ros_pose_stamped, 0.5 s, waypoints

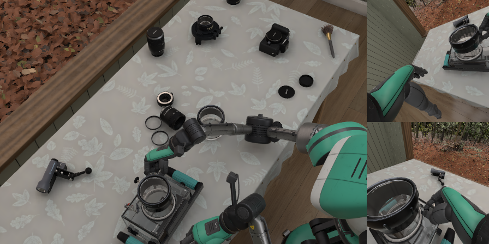R 698 -253 136, 24 47 -85, 90 -44 1, 0, tips 14 41 124, 18 54 124, 6 45 62, -10 42 57, -22 42 51. L 584 15 236, 0 0 -100, -100 0 0, 96, tips 15 12 123, 21 -106 124, 4 -106 125, -13 -107 122, -28 -104 102. Camera 674 493 1446, -7 -59 -81, -98 18 -5
right_pose: {position: {x: 0.6976, y: -0.2532, z: 0.1358}, orientation: {x: -0.815, y: -0.511, z: -0.235, w: 0.140}}
right_gripper: {position: 0.0000}
right_thumb: {thumb_x: 0.0143, thumb_y: 0.0407, thumb_z: 0.1237}
right_index: {index_x: 0.0176, index_y: 0.0540, index_z: 0.1243}
right_middle: {middle_x: 0.0063, middle_y: 0.0450, middle_z: 0.0625}
right_ring: {ring_x: -0.0104, ring_y: 0.0418, ring_z: 0.0566}
right_little: {little_x: -0.0219, little_y: 0.0419, little_z: 0.0515}
left_pose: {position: {x: 0.5836, y: 0.0152, z: 0.2363}, orientation: {x: -0.707, y: 0.707, z: -0.001, w: 0.000}}
left_gripper: {position: 0.0960}
left_thumb: {thumb_x: 0.0151, thumb_y: 0.0120, thumb_z: 0.1231}
left_index: {index_x: 0.0211, index_y: -0.1057, index_z: 0.1242}
left_middle: {middle_x: 0.0040, middle_y: -0.1062, middle_z: 0.1253}
left_ring: {ring_x: -0.0125, ring_y: -0.1069, ring_z: 0.1215}
left_little: {little_x: -0.0281, little_y: -0.1044, little_z: 0.1022}

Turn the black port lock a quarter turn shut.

right_pose: {position: {x: 0.6977, y: -0.2541, z: 0.1355}, orientation: {x: -0.887, y: -0.366, z: -0.262, w: 0.106}}
right_thumb: {thumb_x: 0.0200, thumb_y: 0.0695, thumb_z: 0.1092}
right_index: {index_x: 0.0208, index_y: 0.0314, index_z: 0.1125}
right_middle: {middle_x: 0.0063, middle_y: 0.0450, middle_z: 0.0623}
right_ring: {ring_x: -0.0102, ring_y: 0.0431, ring_z: 0.0558}
right_little: {little_x: -0.0218, little_y: 0.0417, little_z: 0.0505}
left_pose: {position: {x: 0.5834, y: 0.0153, z: 0.2355}, orientation: {x: -0.707, y: 0.707, z: 0.000, w: 0.000}}
